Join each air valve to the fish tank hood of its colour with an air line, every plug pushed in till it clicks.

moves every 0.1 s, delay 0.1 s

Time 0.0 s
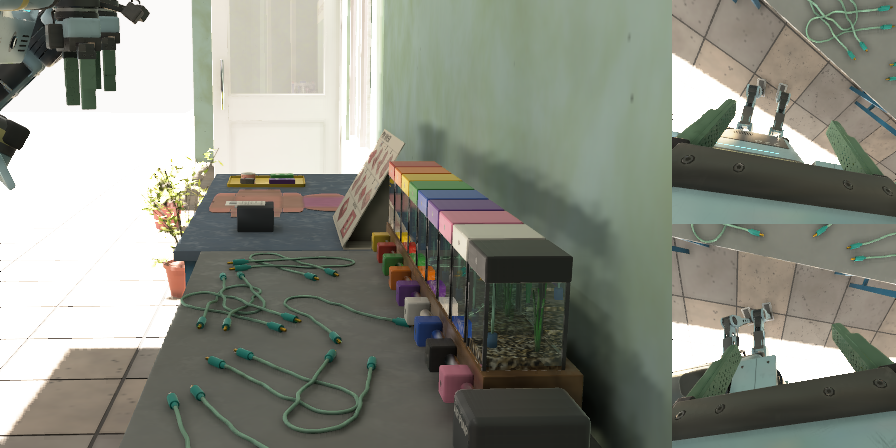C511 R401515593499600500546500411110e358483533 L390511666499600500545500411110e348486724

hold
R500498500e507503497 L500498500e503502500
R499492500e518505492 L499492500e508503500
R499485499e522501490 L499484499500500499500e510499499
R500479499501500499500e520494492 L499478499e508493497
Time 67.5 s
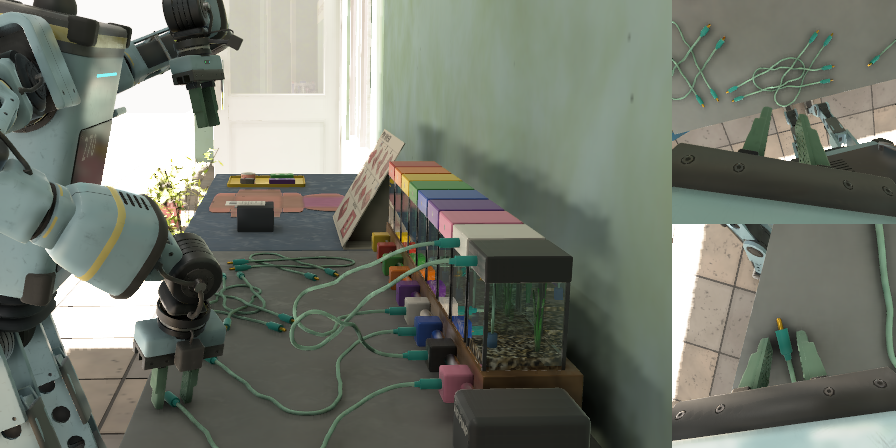C511 R443612540481594530584500554030e396524486 L440528669519598492460500408030e428482751

hold
hold
hold
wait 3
R503488502500502500500
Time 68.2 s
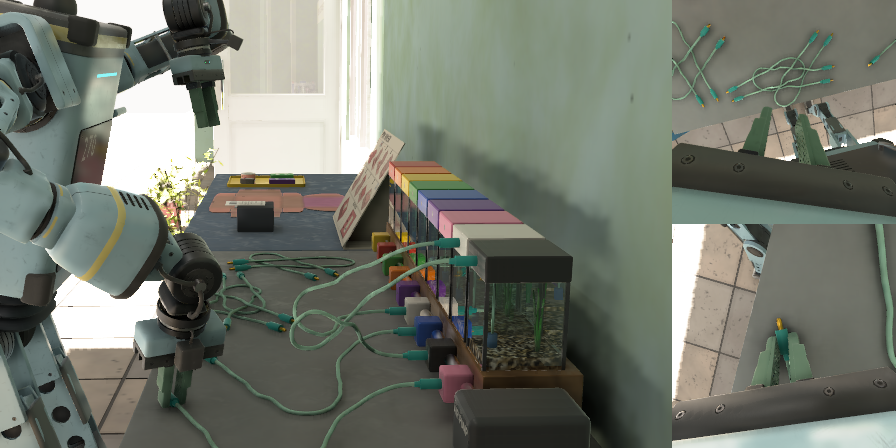C511 R443612540481594530584500554012e396524486 L440528669519598492460500408030e428482751

R508474505500506500500
R519463513500515499500
R528459521500523500500
R535458526500528500500
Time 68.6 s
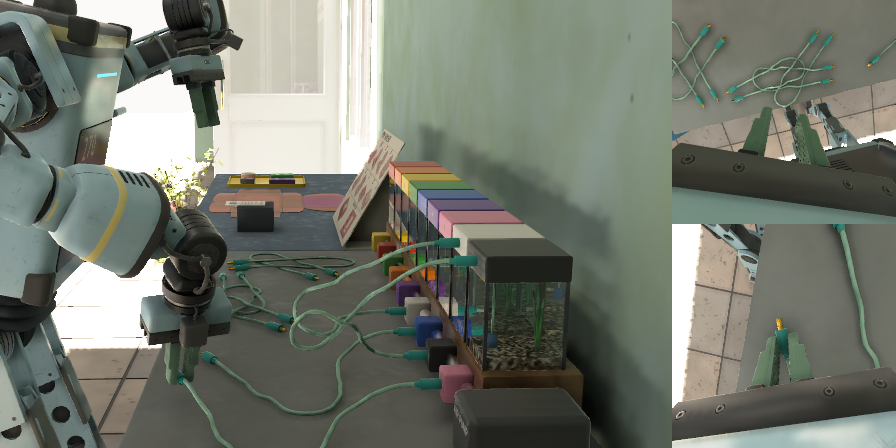C511 R449600544487594532592500539012e397520486 L440528669519598492460500408030e428482751

R538459529501531500500
R540460529501533500500e520512507
R541462529500534500500e527515511
R541464529500533500500
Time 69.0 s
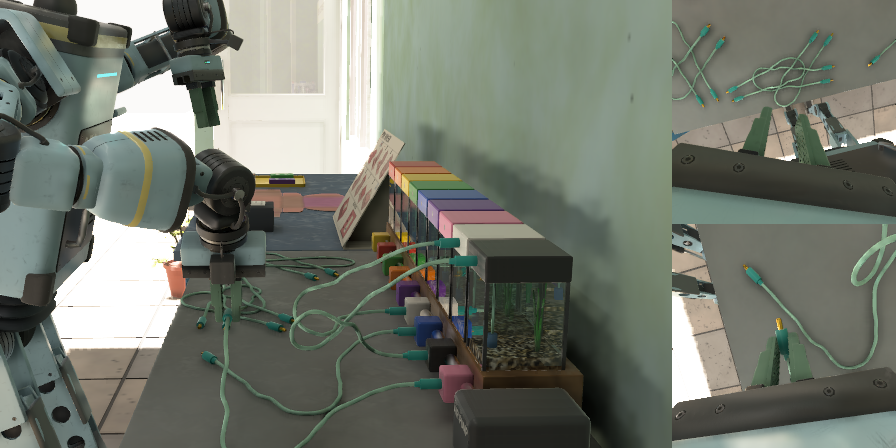C511 R466582556503594534600500493012e406526489 L440528669519598492460500408030e428482751

R542466529501533500500
R543470528501534500500
R545473527500534500500
R546477526500533500500
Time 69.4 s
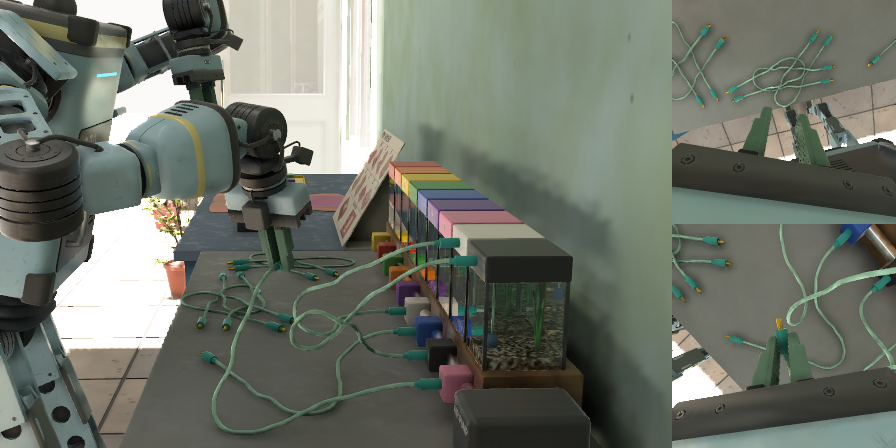C511 R485567568519594529584500445012e424534500 L440528669519598492460500408030e428482751

R548482526500533500500
R551488524500534500500
R553493523500533500500
R555497521500531500500
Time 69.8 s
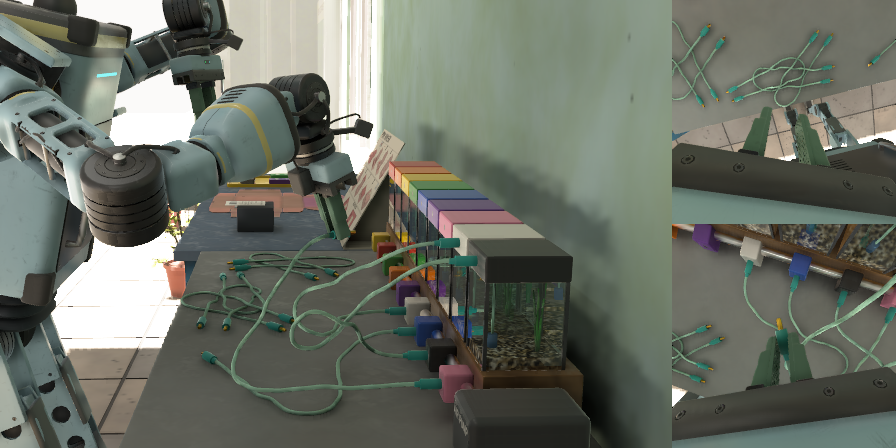C511 R507560579530594516546500411012e444536520 L440528669519598492460500408030e428482751

R553499518500529500500
R544501512500522499500
R532502507499513499500
R517502502500506500500
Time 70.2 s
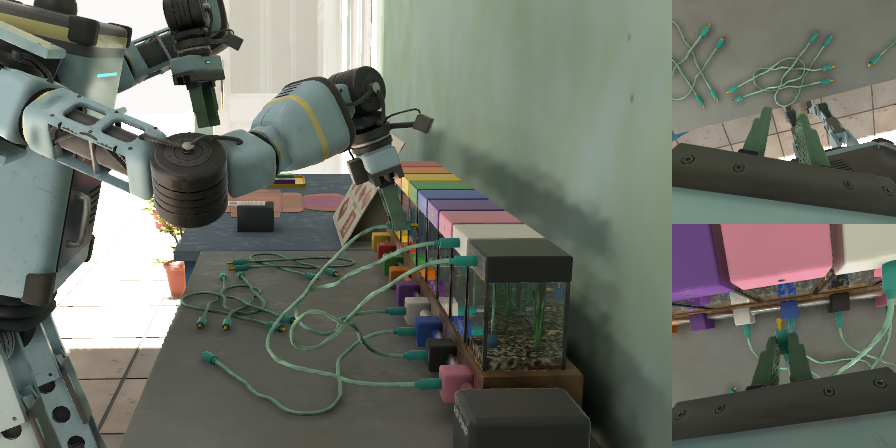C511 R528559586534594504510500401012e455533538 L440528669519598492460500408030e428482751

hold
hold
R500501499
hold
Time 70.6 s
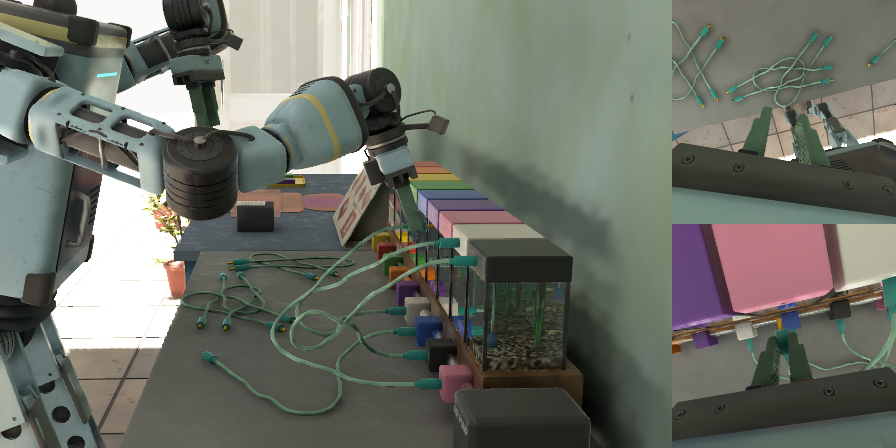C511 R531559586534594503507500400012e455532538 L440528669519598492460500408030e428482751

R503500498
R506499494500500499500
R507499494
R507500496
